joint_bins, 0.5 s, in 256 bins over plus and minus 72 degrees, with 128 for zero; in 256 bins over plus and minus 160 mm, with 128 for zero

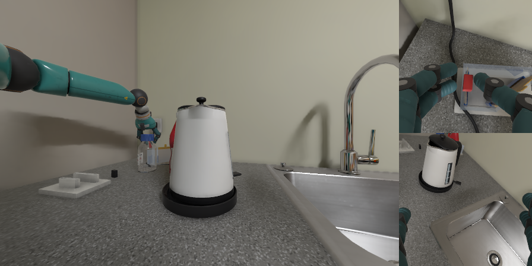R joints 61 61 -5 122 106 -70 65, 403 -90 296, 27 87 -42, 93 -12 36, 126, tips 0 -75 146, 12 74 147, -12 74 147. L joints 28 102 -21 80 -107 61 -43, 467 728 113, 43 48 -77, 72 -69 -3, 19, tips 0 19 145, 12 -18 147, -12 -18 147. Torso joints 479. Base. Head 46 0. Camera 171 65 154, 70 72 0, 72 -70 0

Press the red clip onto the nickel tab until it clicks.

128 128 128 128 128 128 128 255 128 128 128 128 128 128 128 128 128 128 127 128 128 127 127 129 24 128 126 128 128 132 128 128 131 128 128 128 128 128 128 128
